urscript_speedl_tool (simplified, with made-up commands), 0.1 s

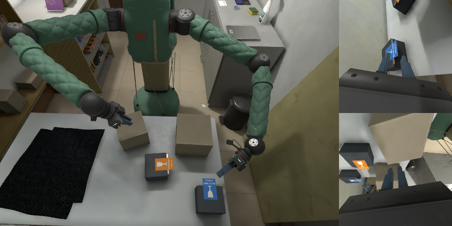R -188 683 424, 47 87 18, -35 0 94, 13. L 244 810 215, -76 42 -50, 25 90 36, 30. Base. Camera 1657, 1 82 57, 100 -1 0

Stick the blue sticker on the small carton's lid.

right: speedl(in_tool([0.007, 0.000, 0.003, 0.00, 0.00, 0.00]), a=5)
right: rq_move(225)
left: speedl(in_tool([0.000, -0.006, 0.006, 0.00, 0.00, 0.00]), a=5)
left: rq_move(185)
set_base([0.000, 0.000, 0.00])
